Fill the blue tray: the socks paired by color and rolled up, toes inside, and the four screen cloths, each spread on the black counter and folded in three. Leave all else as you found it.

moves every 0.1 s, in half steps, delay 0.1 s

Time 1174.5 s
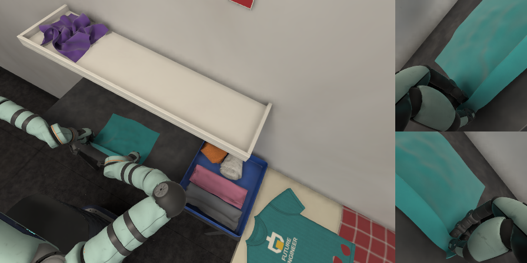C562 R455730327494599488543513589000t513537602i518548604m504548604e497641275 L404730352494599488454487412000t514466603i518454604m504455604e326666358

L499496498
hold
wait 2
R505494506494500502500 L501492504494496502500
R507488515487500506500 L503486510488492505500
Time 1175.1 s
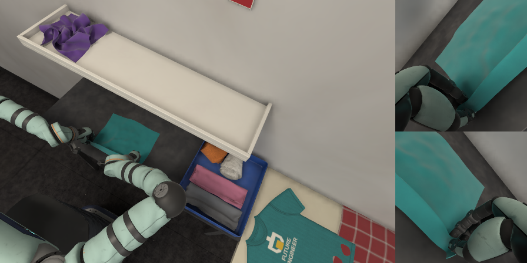C562 R456729327494599487543514589000t513537602i518548604m504548604e497640274 L404730352493599487454485412000t514466603i517454604m504455604e326665359

R510486518485500507500 L506486513485490507500
R510486518485500507500 L506486513485492507500
R511488519484500509500 L507490515484496509500
R510492521481500508500 L508494519482498510500
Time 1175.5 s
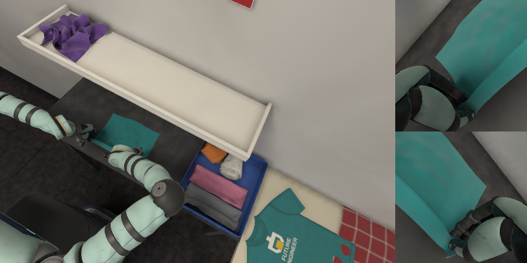C562 R458727331489597477542525587000t513537602i518548604m504547604e496638275 L405727354490597477460475412000t513466603i517454604m504455604e328662359

R510496521481500508500 L508494519479500510500
R511496522482500510500 L510496518480500507500
R511502519484500509500 L510502518482500507500
R510508518485500507500 L510506518485500507500
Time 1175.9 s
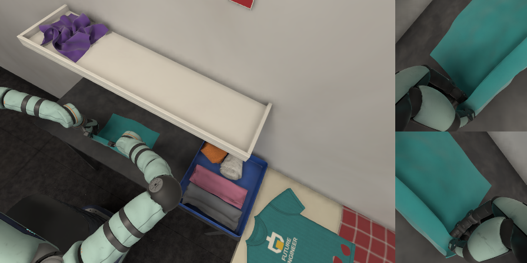C562 R460726336482591463540541582000t513537602i518548604m504547604e494638278 L407727358484591462463459417000t513466603i517454604m504455604e331661359

R510508518487500506500 L510510518487500506500
R510510518487500506500 L510510518488500505500
R510510518487500506500 L508510519488500505500
R510510518490500506500 L508510519488500505500
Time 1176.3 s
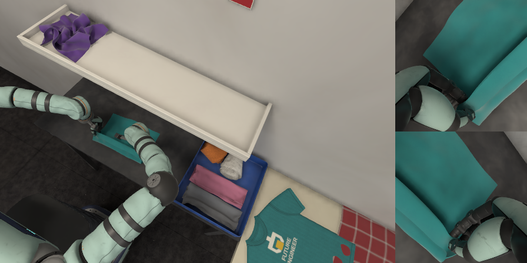C562 R462729340478585453537552577000t513537602i518548604m504547604e492643282 L409729362479585452465448422000t513466603i517454604m504455604e336663359

R506510513493500504500 L506512513491500505500
R504514507494500502500 L505512506495500504500
R505512506497500503500 L504512505497500503500
R505512506498500501500 L504512507497500500500
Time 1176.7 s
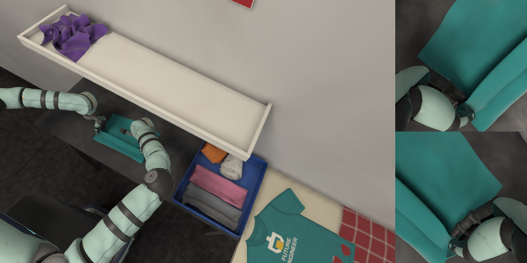C562 R464732343475581447535559573000t513537602i518548604m504547604e489649286 L411732366476581446467441426000t513466603i517454604m504455604e341666358

R502514506497500500500 L504514507497500500500
R502512506496500501500 L504512507497500503500
R503506503 L501506504
hold
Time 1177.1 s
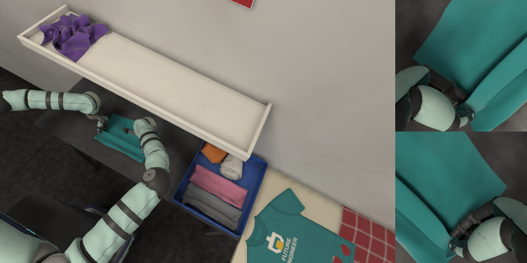C562 R465735345474579444534562571000t513537602i518548604m504547604e487653288 L412736368475579444468438428000t513466603i517454604m504455604e344669358

hold
hold
hold
R500496500507500496500 L500496500507500496500
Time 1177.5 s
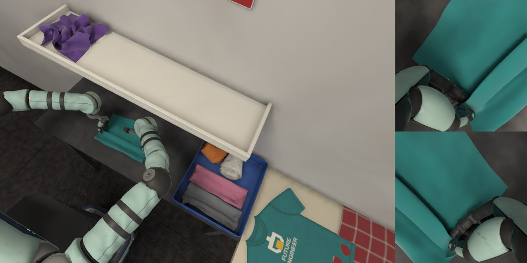C562 R465736345474579444534562571000t513537602i518548604m504547604e487653288 L412736368475579444468438428000t513466603i517454604m504455604e344669357

R501496502515500493500t501504498i499496498m500499500 L501496502515500493500t500494498i500505498m499499500
R502496499516500491500t500495501i499501500m500503501e506482495 L500494500516500491500t500503501i500498500m499495501
R499494498516500491500t500491502i500504501m500505501 L500494500516500491500t499507502i500495501m499494502
R501494502516500491500t500485502i500510501m500510501 L500494500518500493500t499513502i500489501m500490502
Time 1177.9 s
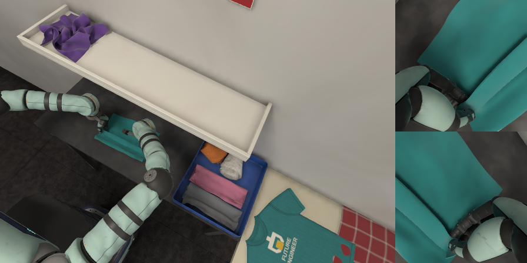C562 R465736346478585453537552577000t513535603i517548604m504548604e489649286 L412736369479585452465448422001t513466603i517453605m503452604e340668358

R501494502518500493500t500491502i500505501m500504501 L501494502518500493500t499508501i500494501m500496501
R501496504518500493500t500491501i500506501m500506501 L504496505516500491500t500508500i500493500m500494500e494494500
R505496509519500492500t500497500i500502500m500501500 L505498509519500492500t500501500i500499500m500499500
R505496512521500490500t500496500i500503500m500503500 L506496510521500490500t500504500i500497500m500496500
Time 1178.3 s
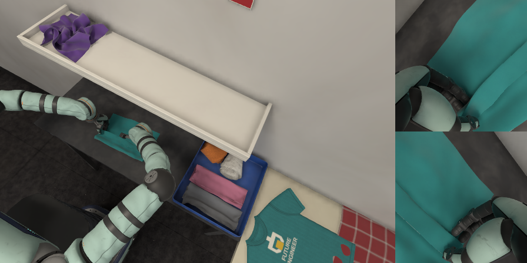C562 R466735347482591463539541582018t513524605i518555605m504555605e490647285 L413736370484591462463459417018t512476604i517445606m503446606e339667358

R505498512521500490500t500498500 L506498510521500490500
R506498513516500491500 L506498513516500491500
R506498513513500494500m500501500 L506498513513500494500
R506498513512500495500 L507496515512500495500
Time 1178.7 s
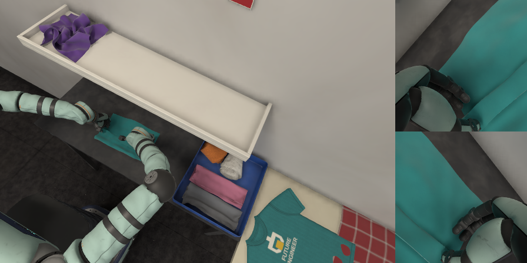C562 R468735351489596476542526587024t513521605i518558605m504558605e490646284 L415736373490597476461474412024t512479604i517442606m503442606e337668358

R506496513510500494500i500501500m500501500 L509496514512500495500i500499500
R507496515510500494500 L507498512512500495500
R507496515512500495500t500499500 L506496513512500495500m500499500
R505488512512500495500 L505488512509500495500
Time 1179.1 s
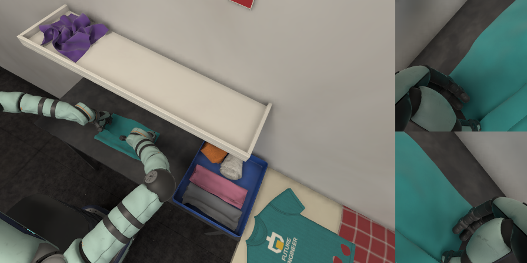C562 R469736355493598484543517589025t512520605i518558606m504559605e490646284 L417736377493599484460483410025t512480604i517442606m503442606e338669358

R505478509509500495500t500498500i500501500m500501500 L503478510509500495500t501501500i500499500m500498500
R504474507509500495500 L503474510509500495500
R502474509509500495500i500501500m500501500 L505474509509500495500t500502500i500499500
R503476510509500495500i500501500m500501500 L505474509510500497500i500499500
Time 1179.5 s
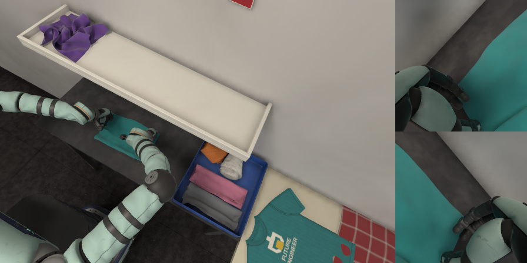C562 R471732358497600493543508590028t512519605i518559606m504559605e491645283 L418732381497600492459492409028t513480604i518441606m503440606e337667358

R505476509507500496500t500499500i500502500m500502500 L505474509509500498500t500502500i500498500m500499500
R502476509507500496500 L504476507507500496500
R502476509509500495500t500498500e495490504 L502476509509500495500t500502500i500498500m500498500
R499476508509500495500i500501500m500501500 L501476507509500495500
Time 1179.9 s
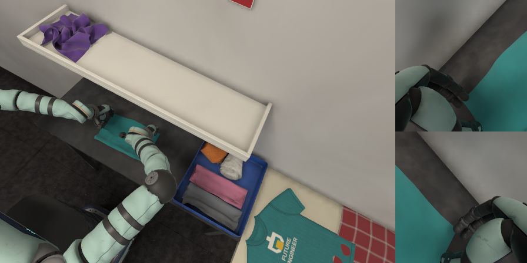C562 R472728361499600498543502590030t512518605i518561606m504561605e491644283 L419728383499600498459498409030t513482604i518439606m503439606e337666359

R499478508507500496500 L501478507507498496500
R500484503 L501486504
hold
hold
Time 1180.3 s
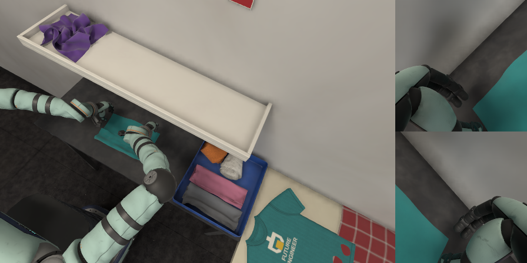C562 R472724363502600503543497590032t512517605i518562606m504562605e491641283 L420724385502600503460503408033t512483604i518438606m503438606e336665359

hold
R487502482506502498500 L496500480506504498500
R476506465510502494500t501501500i500499500m500499500 L492504462512504495500t500499500i500501500m500501500
R471506459513502494500 L490504457513504494500
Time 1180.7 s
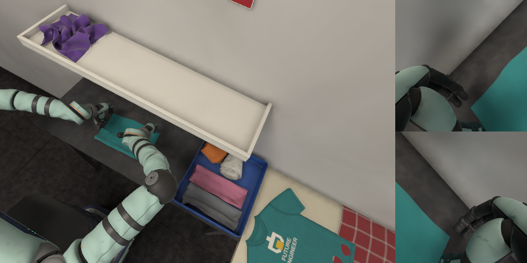C562 R470725359504600507544492590032t512517605i518562606m504562605e492642282 L419725381503600507459508409033t512483604i518438606m503438606e334666359

R471506459513502494500 L491506458512504493500i500502500
R471508459512502493500 L491508458510504494500i500501500e492512496
R472508461510502494500t500501500i500499500m500499500 L491508458512504495500t500499500i500501500m500501500e495512497
R472508461512502495500 L491506458513506494500e495518497
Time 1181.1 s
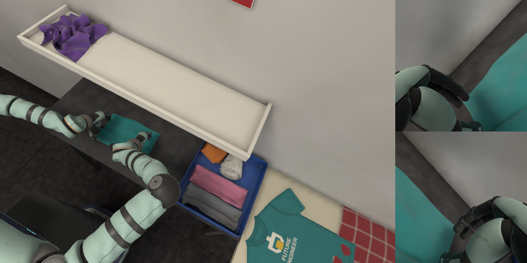C562 R464726352509598515544482588031t513518605i518561606m504561605e493644280 L418726374508599515457517412031t513482604i518439606m503439606e332668358

R472508463512502495500 L493506461512504495500
R482502476507502496500 L495504475506502498500
hold
R499498498
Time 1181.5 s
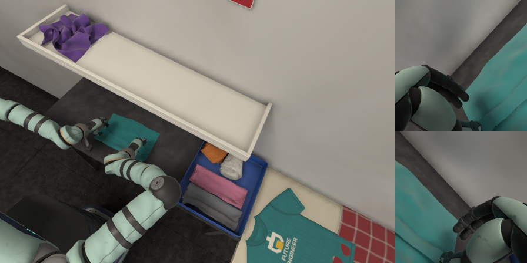C562 R460728346512597522545475586029t513518605i518560606m504560605e494648280 L417728368511597521455524414030t513482604i518440606m503440606e331672358

L499496498500500500500
R499500498 L499498498502500499500
R502508496505500496500e497510505 L499508498503500497500
R502518493510500494500e497522505 L499520496506500498500
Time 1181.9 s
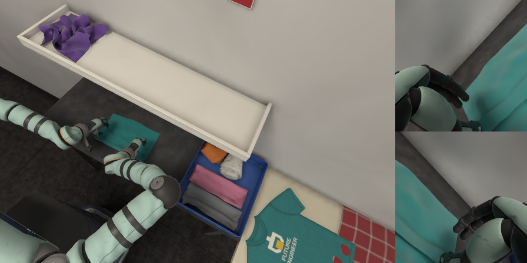C562 R460728346512597522545475586029t513518605i518560606m504560605e494648280 L417728368512597522455525414030t513482604i518440606m503440606e331672358

R504524492510500494500 L499524496507500496500
R505522493510500494500 L500522497509500495500
R503516495509500495500 L499518496507500496500
R500510497507500496500 L497512497506500498500
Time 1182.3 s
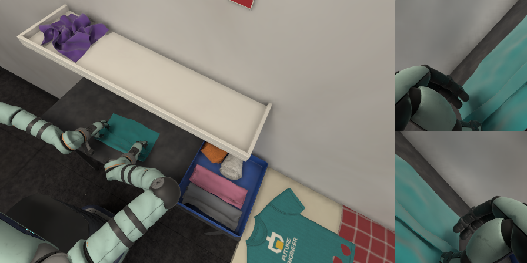C562 R461734345517594530544466583029t513518605i518560606m504560605e494655281 L417734367515595528456531416029t513482604i518440606m503440606e331678356

R499508498506500498500 L497508497506500498500
R499506498504500499500e503522497 L499506498
R502500506e505520493 L499504498502500499500
R506498510e503514495
